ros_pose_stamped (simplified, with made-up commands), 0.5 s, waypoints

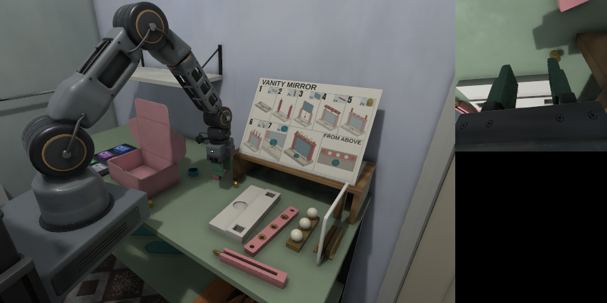R 458 -196 86, -2 -7 -100, 99 -13 -1, 43. Base. Camera -261 -525 523, 83 36 -42, 39 -92 -1
pose: {position: {x: 0.4580, y: -0.1955, z: 0.0856}, orientation: {x: 0.750, y: 0.660, z: -0.031, w: 0.022}}
gripper: {position: 0.0426}
base: {forward: 0.0000, left: 0.0000, turn_left: 0.000}

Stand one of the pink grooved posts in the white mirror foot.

pose: {position: {x: 0.5327, y: -0.1377, z: 0.0789}, orientation: {x: 0.946, y: 0.318, z: -0.055, w: 0.016}}
